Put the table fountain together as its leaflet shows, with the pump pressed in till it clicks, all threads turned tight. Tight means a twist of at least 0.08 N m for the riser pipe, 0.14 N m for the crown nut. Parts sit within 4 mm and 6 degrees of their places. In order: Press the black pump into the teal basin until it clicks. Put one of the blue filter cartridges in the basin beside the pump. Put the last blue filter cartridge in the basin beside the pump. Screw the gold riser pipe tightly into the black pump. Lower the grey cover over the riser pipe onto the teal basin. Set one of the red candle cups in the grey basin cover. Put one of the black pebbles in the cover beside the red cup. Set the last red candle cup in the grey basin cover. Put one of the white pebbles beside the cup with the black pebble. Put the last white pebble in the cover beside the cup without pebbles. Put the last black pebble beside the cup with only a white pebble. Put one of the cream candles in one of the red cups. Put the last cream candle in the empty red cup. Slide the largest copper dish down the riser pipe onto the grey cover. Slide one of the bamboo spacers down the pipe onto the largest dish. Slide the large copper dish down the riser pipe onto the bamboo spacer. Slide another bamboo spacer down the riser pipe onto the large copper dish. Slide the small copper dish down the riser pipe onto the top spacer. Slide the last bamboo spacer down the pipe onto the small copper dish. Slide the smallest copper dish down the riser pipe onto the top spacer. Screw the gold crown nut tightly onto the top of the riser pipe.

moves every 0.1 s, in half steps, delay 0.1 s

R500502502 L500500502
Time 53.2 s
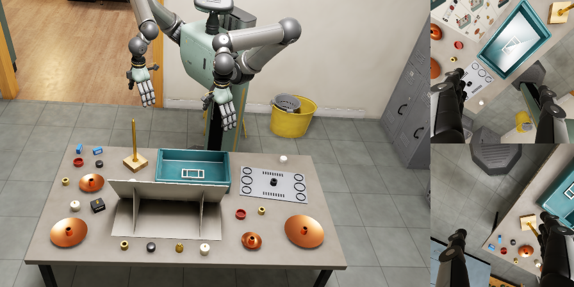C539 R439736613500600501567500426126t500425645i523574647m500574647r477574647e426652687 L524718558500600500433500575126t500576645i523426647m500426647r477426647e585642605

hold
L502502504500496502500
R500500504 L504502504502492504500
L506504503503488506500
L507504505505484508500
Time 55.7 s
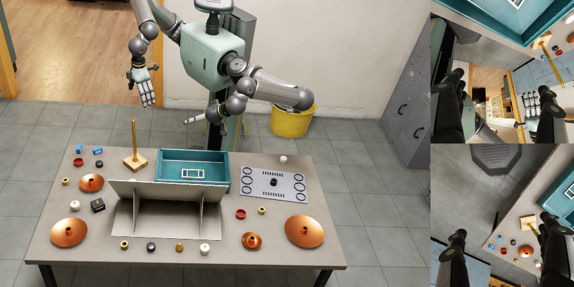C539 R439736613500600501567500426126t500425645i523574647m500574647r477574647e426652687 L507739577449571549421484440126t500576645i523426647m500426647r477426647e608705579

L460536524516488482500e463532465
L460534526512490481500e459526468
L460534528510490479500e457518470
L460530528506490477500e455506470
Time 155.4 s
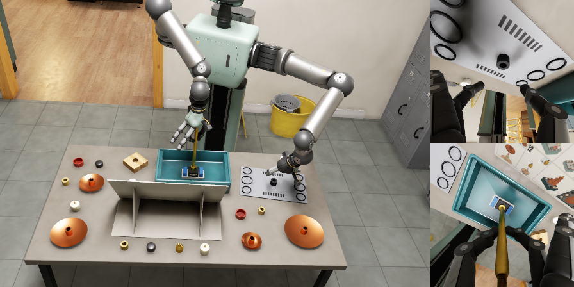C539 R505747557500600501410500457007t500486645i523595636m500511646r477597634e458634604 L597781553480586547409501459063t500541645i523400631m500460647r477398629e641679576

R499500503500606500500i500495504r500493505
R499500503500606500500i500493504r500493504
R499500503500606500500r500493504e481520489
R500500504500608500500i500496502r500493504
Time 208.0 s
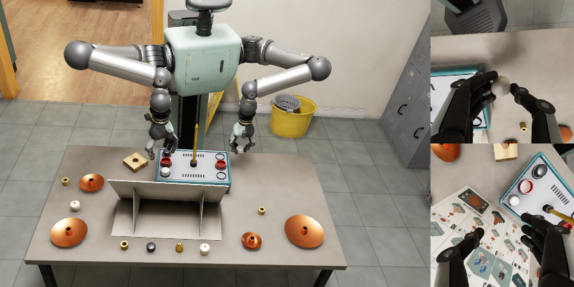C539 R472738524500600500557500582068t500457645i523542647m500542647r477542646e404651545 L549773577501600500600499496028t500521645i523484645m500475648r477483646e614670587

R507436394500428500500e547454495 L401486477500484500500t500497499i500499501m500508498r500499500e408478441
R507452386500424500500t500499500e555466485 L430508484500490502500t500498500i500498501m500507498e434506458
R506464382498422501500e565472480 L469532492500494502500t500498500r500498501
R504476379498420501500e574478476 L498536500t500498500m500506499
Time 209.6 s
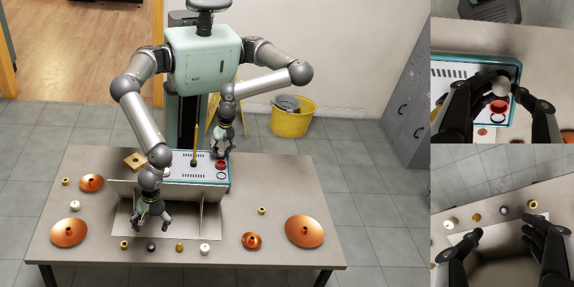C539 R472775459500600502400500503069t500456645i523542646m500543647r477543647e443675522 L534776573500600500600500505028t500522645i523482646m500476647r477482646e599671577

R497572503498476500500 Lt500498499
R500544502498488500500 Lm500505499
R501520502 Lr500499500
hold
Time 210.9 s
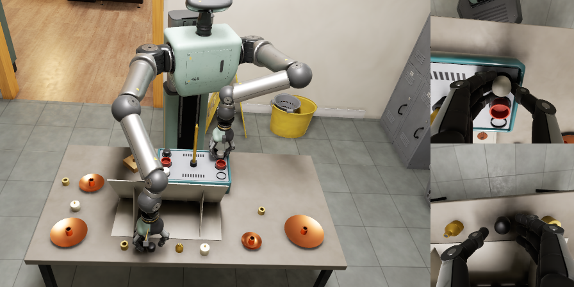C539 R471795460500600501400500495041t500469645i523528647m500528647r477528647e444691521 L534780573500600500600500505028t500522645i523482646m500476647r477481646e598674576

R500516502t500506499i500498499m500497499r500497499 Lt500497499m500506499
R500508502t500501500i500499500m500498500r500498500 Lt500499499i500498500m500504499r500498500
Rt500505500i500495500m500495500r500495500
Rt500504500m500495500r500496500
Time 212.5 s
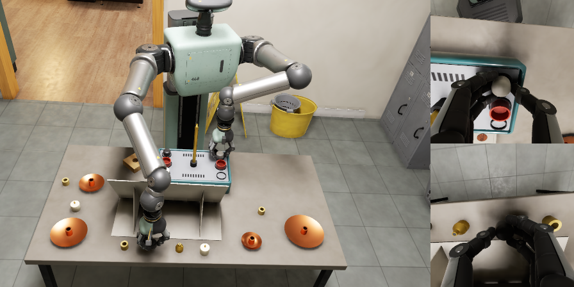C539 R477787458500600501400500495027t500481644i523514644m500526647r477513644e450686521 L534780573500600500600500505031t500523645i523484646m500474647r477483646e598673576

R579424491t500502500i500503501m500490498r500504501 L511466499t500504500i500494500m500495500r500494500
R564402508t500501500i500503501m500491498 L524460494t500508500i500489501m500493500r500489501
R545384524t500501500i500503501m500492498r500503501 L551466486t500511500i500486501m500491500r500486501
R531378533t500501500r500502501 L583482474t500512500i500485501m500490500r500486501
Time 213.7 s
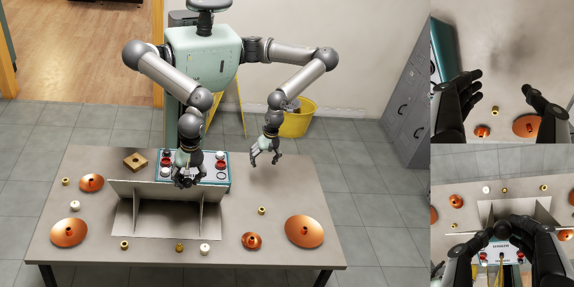C539 R503724485500600500400500495029t500476645i523520646m500523647r477519646e449640535 L590772554500600500600500505071t500545645i523457647m500456647r477457647e631668607

R540554611t500509497i500497499m500492497r500497499 L586504472500500500500e513504520
R538572603 L561506481
R536582600t500506498i500499500m500492498r500499500 L538506487
R537584598t500504499m500492498
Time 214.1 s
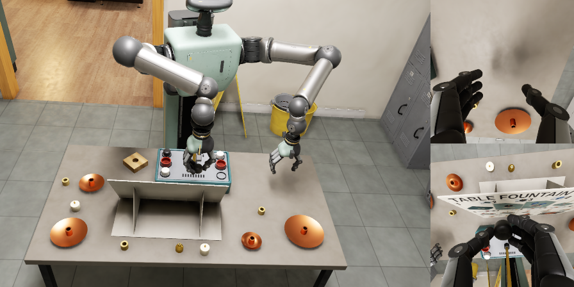C539 R511735505500600500400500495027t500479644i523517646m500524647r477517646e445645533 L604773550500600500600500505071t500545645i523457647m500456647r477457647e633669610

R538584594m500491498 L502502500
R542586595502498499500
R546582592m500492498
R555580593t500504499i500501500m500493498r500501500
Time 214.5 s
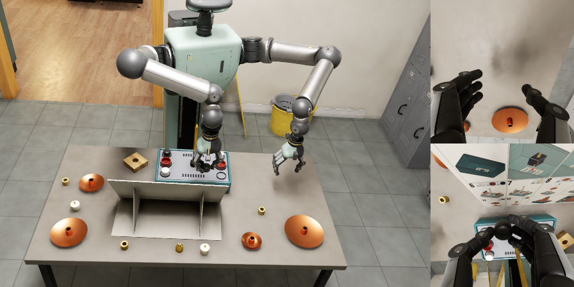C539 R519753525500600501400500494028t500478645i523517646m500524647r477517646e453654528 L606773549500600500600500505071t500545645i523457647m500456647r477457647e633669610

R561574586t500503499
R562570574
R550564554
R529558532t500505499m500492498
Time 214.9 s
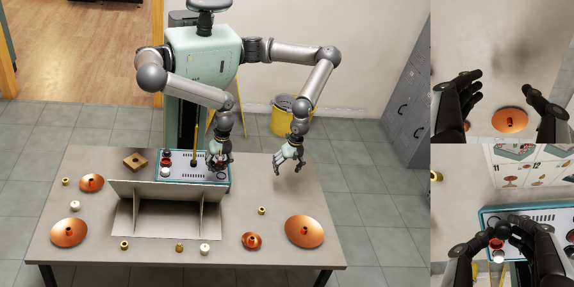C539 R534770543500600501400500494028t500478645i523518646m500523647r477518646e470663527 L606773549500600500600500505071t500545645i523457647m500456647r477457647e633669610

R511540513t500506499i500499500m500491498r500499500 L498500501
R501518504t500507498
Rt500506498
Rt500505499m500493498
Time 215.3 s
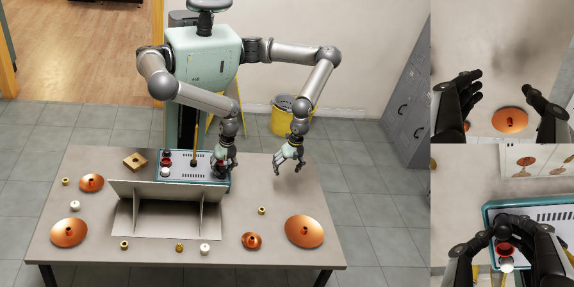C539 R535775545500600501400500494028t500478645i523517646m500523647r477517646e473667526 L606773549500600500600500505071t500545645i523457647m500456647r477457647e633669610

Rt500503499i500501500r500501500
Rt500502499m500494498
R500502500t500501500i500502501r500502501
R500506498m500495499
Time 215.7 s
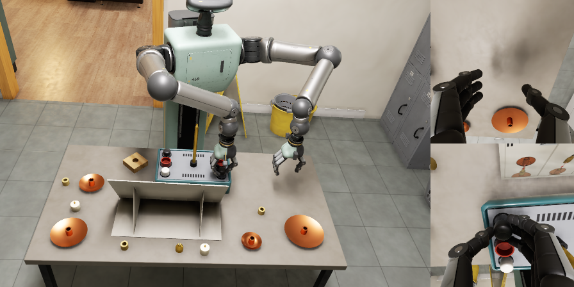C539 R535775545501600501400501494028t500477645i523518646m500523647r477517646e473667526 L606773549500600500600500505071t500545645i523457647m500456647r477457647e633669610

R500512498t500505499i500500501m500493498r500500501
R500516498t500506498i500499499r500499499
R500516500i500499499r500499499
R500514502t500504499m500495499
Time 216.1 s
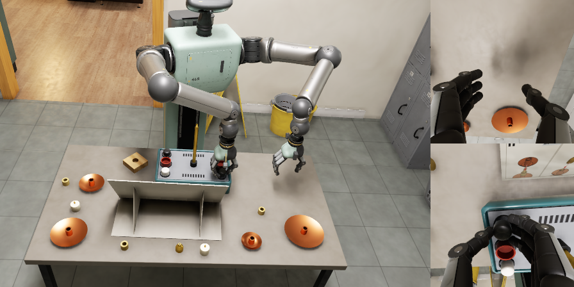C539 R536778544500600501400501494028t500477645i523518646m500523647r477518646e474669526 L606773549500600500600500505071t500545645i523457647m500456647r477457647e633669610

R498512501t500503499i500501500r500501500
Rt500504499m500493498
Rt500505499i500500501r500500501
Rt500507498i500499500r500499500
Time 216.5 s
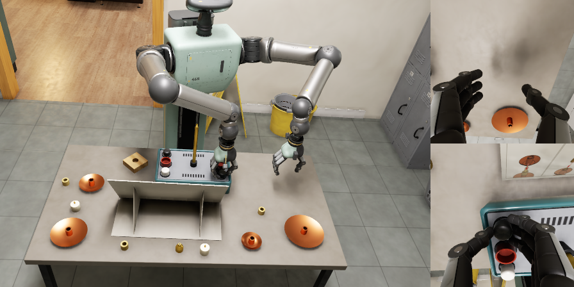C539 R536779544500600501400500494028t500477645i523519646m500523647r477518646e474670526 L606773549500600500600500505071t500545645i523457647m500456647r477457647e633669610

Rt500508498i500498500m500493499r500498500
Rt500505498m500494499 L501500502
Rt500501500i500501500m500498500r500501500 L517500506
Rt500499500m500500499 L538500512
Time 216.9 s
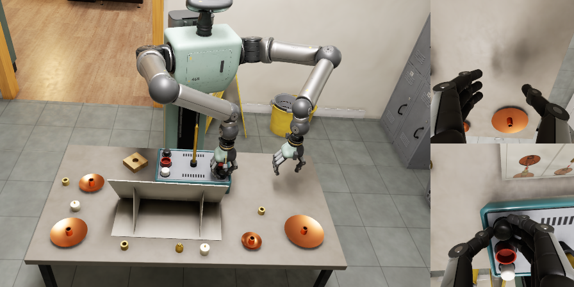C539 R536779544500600501400500494028t500478645i523517646m500523647r477517646e474670526 L606773549500600500600500505071t500545645i523457647m500456647r477457647e634669611

R500502502t500499500i500502500m500501500r500502500 L571504522
R500498502t500499500i500502500m500501500r500502500 L595510531
R500484502t500498500i500502500m500501500r500502500 L609514534e526508552
R496468501t500497500i500504500m500503500r500504500 L609514532e524518550
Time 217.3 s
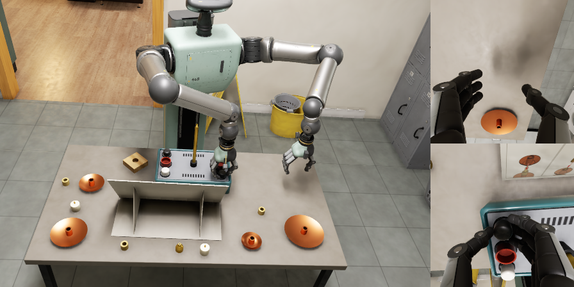C539 R536778544500600501400500494031t500476645i523520646m500525647r477519646e474669526 L626775555500600500600500505071t500545645i523457647m500456647r477457647e639670621

R477454494t500494500i500508500m500507500r500509500 L604514531e522522545
R454452486t500491499i500511500m500509500r500512500 L591514530e516520535
R421456471t500489499i500513500m500510500r500513500 L569510522e509512521
R390468461t500488500i500513500m500511500r500513500 L544510515e504506509
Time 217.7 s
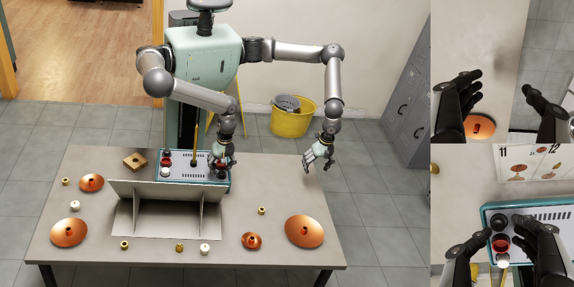C539 R529769542501600501400501494044t500470645i523528646m500532647r477528646e462662526 L645777561500600500600500505071t500545645i523457647m500456647r477457647e643675629

R375474457t500488500i500512500m500512500r500512500 L521506507
R373474457t500490500i500509500r500510500
R379476458i500506500m500504500e376488524
R390480463r500503500
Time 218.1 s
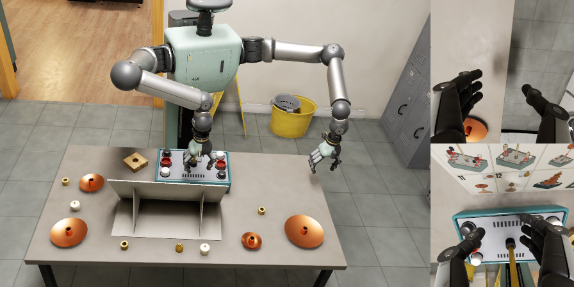C539 R500762531501600501400501494070t500457645i523542646m500544647r477543646e433658528 L649778562500600500600500505071t500545645i523457647m500456647r477457647e643675629

R418486475
R442492483
R470498490
hold
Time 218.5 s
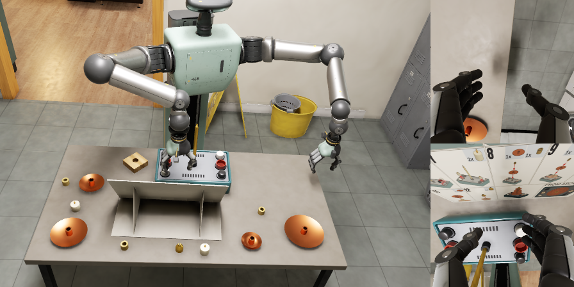C539 R487760527501600501400501494071t500455645i523543646m500544647r477543646e419659533 L649778562500600500600500505071t500545645i523457647m500456647r477457647e643675629

hold
hold
L500500502 B500500499
B502498492
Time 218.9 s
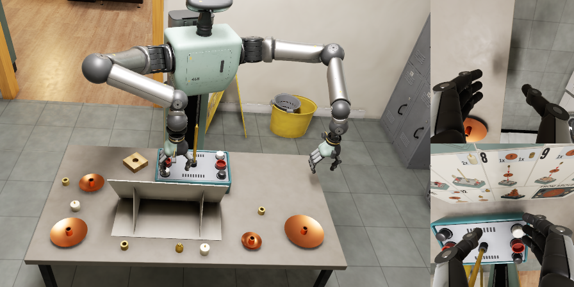C539 R487760527500600501400501494071t500455645i523543646m500544647r477543646e419659533 L649778562500600500600500505071t500545645i523457647m500456647r477457647e643675629

B505495479
B509492465
B513488451
B515486441
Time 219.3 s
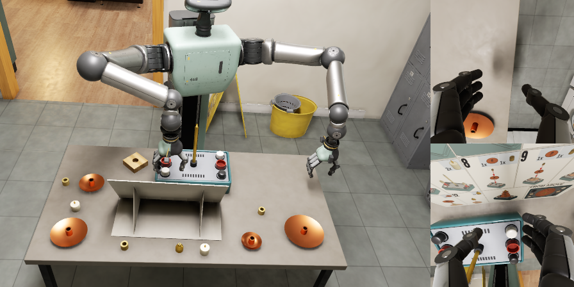C539 R477760525500600501400500501071t500455645i523543646m500544647r477543646e407659536 L641778548500600500600500497071t500545645i523457647m500456647r477457647e639675611

B517484432
B517483429
B517482428
B517483430
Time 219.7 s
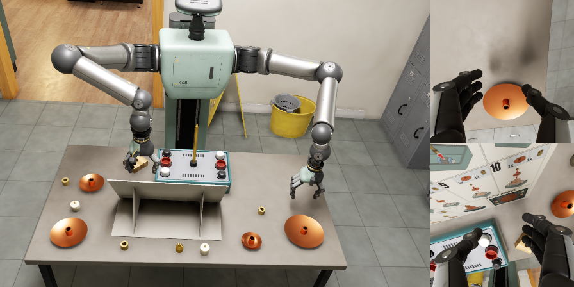C539 R448760522501600501402500522071t500455645i523543646m500544647r477543646e381659549 L614778511500600500597500477071t500545645i523457647m500456647r477457647e624675573

B516485436
B513487445
B510490456
B508493469
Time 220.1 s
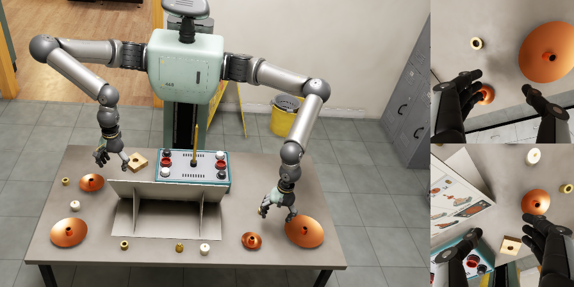C539 R422760526501600501408501539071t500455645i523543646m500544647r477543646e363659563 L583778485501600500591500459071t500545645i523457647m500456647r477457647e606675545

B504497485
hold
hold
hold
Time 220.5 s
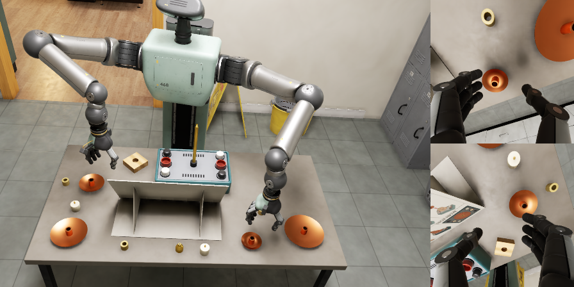C539 R417760527501600501410501543071t500455645i523543646m500544647r477543646e361659565 L576778480501600500590499456071t500545645i523457647m500456647r477457647e603675541

hold
L484488488500518500500
L469478475500538500500
L452478465500562500500e458488465
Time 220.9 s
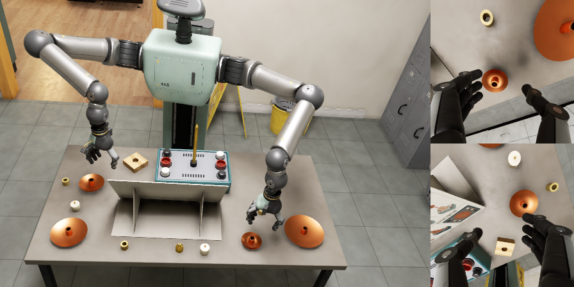C539 R417760527501600501410500543071t500455645i523543646m500544647r477543646e361659565 L574776478500600500585500448071t500545645i523457647m500456647r477457647e600673539

L439486458500580500500e445494456
L438492458500588500500
L440494462500590500500
L443496465500590500500e443500465
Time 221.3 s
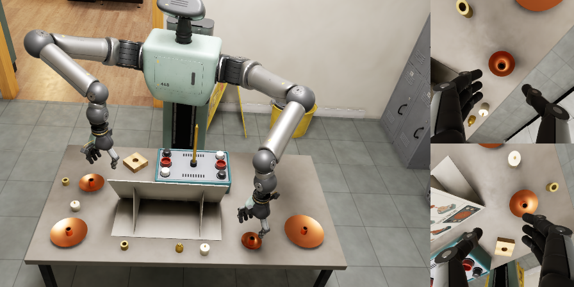C539 R417760527501600501410500543071t500455645i523543646m500544647r477543646e361659565 L562773469500600501542500409071t500545645i523457647m500456647r477457647e588671530

L444496467498590501500
L445498471498590501500
L443496471498592501500e443500473
L443496473500590500500e442502476
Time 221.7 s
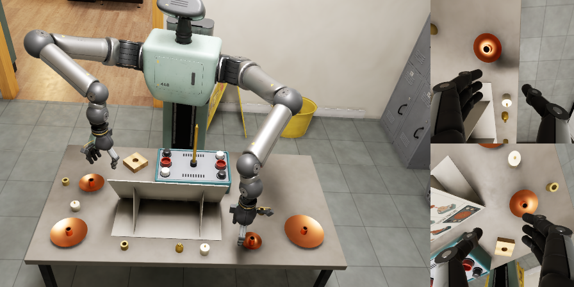C539 R417760527501600501410500543071t500455645i523543646m500544647r477543646e361659565 L550772461501600500475501403071t500545645i523457647m500456647r477457647e576671523

L442498476500590500500e440508476
L437502479500592500500e439508479
L432506485498592501500e441514480
L431516497498588501500e451510486
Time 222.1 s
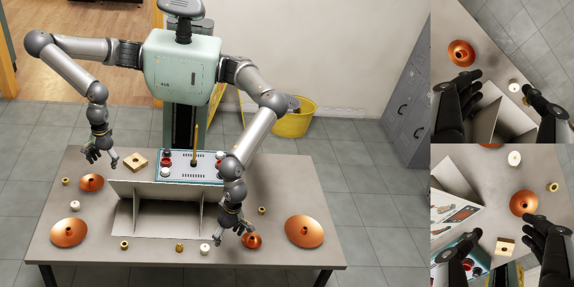C539 R417760527501600501410500543071t500455645i523543646m500544647r477543646e361659565 L534772455501600501415501448071t500545645i523457647m500456647r477457647e563673519

L433530511500582500500e462518489
L447536518500564500500e475520492
L465536517500540500500
L484522510500518500500
